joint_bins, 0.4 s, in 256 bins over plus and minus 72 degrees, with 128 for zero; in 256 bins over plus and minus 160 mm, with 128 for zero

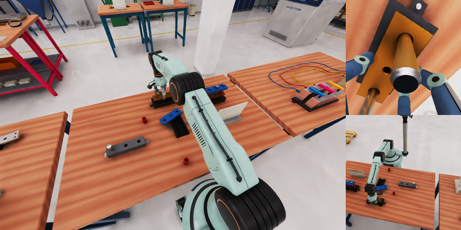R joints -3 62 38 -3 75 4, 692 28 69, 0 -5 -100, 100 0 0, 30, tips 0 -55 146, 4 5 145, -6 5 145. Torso joints 312. Base. Head -20 52. Camera 41 184 658, 58 -21 -78, -35 -94 0

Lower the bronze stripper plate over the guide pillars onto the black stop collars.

128 128 127 128 128 128 87 128 103 130 155 144 140 101 144 140 128 128 128 128 128 128
